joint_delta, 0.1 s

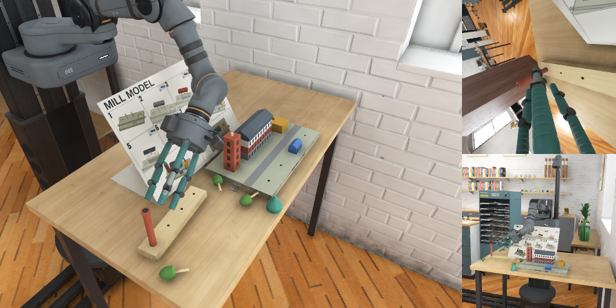R joints -34 39 69 81 118 -64 40, 645 -184 105, 10 -81 -58, -56 43 -71, 53. Torso joints 830. Base. Camera 1066 -548 650, -43 67 -61, 84 54 0

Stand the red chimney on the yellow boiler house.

R517492512480497505487500 B500500500
